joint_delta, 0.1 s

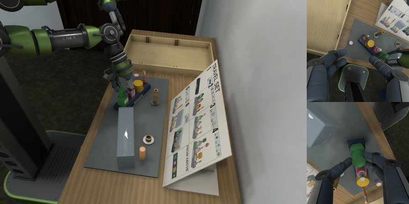R joints -43 15 66 -37 -72 -99, 471 67 119, -5 3 -100, -87 49 6, 21, tips 0 -19 145, 12 19 147, -12 18 146. L joints 34 -15 118 57 -98 74, 421 285 276, 41 -12 -90, 21 -95 22, 50, tips 0 34 145, 12 -33 147, -12 -33 147. Torso joints 831. Base. Camera 653 -553 713, -5 69 -72, 99 13 5

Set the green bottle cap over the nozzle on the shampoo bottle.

R496526459494424625485t500509497i500492498m500493498 L500501499500500500501t500499500i500501500m500500500 B500500500
